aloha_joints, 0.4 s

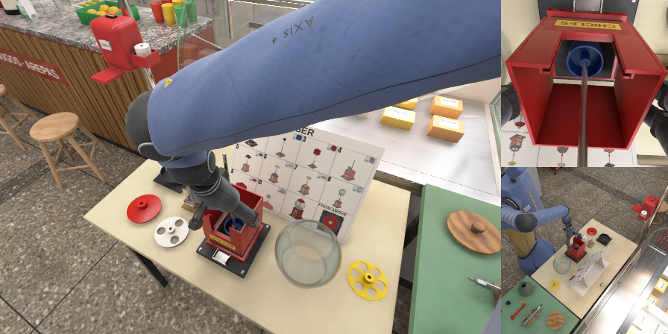R joints 125 24 -123 129 -64 -1 114, 649 -98 169, 28 -7 -96, 25 97 0, 114, tips 0 -69 177, 15 67 178, -15 68 178. Torso joints 577. Base. Camera 328 -245 709, 65 18 -74, 24 -97 -2
[2.182, 0.426, -2.146, 2.254, -1.123, -0.024, 1.982, 0.75, 0.000, -0.069, 0.177, 0.015, 0.067, 0.178, -0.015, 0.068, 0.178, 0.577, 0.000, 0.000, 0.000]

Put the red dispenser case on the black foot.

[2.171, 0.424, -2.149, 2.255, -1.121, -0.042, 1.985, 0.65, 0.000, -0.036, 0.176, 0.015, 0.041, 0.178, -0.015, 0.042, 0.178, 0.577, 0.000, 0.000, 0.000]
